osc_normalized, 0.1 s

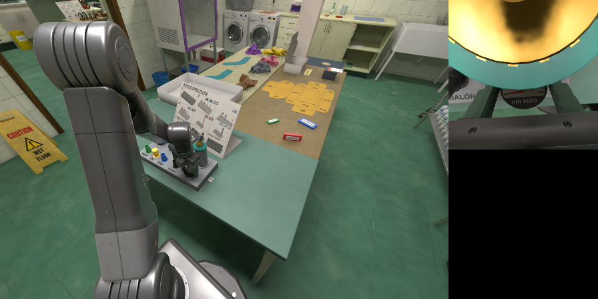R 304 -358 63, 0 0 -100, -99 -12 0, 62. Base. Head -52 45. Camera -119 -66 696, 43 -56 -71, -79 -62 0

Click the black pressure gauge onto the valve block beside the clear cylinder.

[0.000, 0.000, 0.037, 0.000, 0.000, 0.000, -0.13, 0.000, 0.000, 0.000, 0.000, 0.000]
